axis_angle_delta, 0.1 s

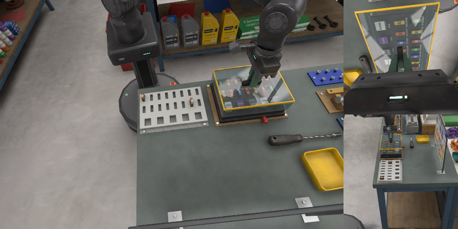R 582 384 109, 0 0 -100, -99 12 0, 13. Base. Camera 926 81 588, -52 3 -86, 21 97 -9

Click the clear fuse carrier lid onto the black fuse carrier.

position: 0.0 0.1 -0.2; gripper: 0.0
base: 0.0 0.0 0.0
